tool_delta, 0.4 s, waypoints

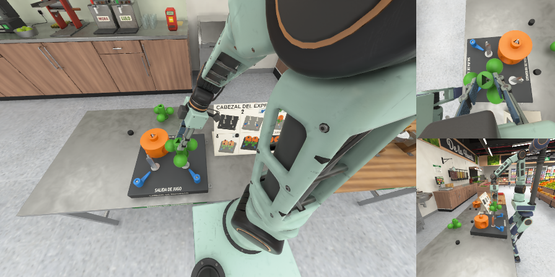R -113 457 334, -43 89 -13, -29 -1 96, 42. Base. Camera 671, 0 80 61, 100 0 0

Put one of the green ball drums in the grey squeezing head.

R482500536499499501491
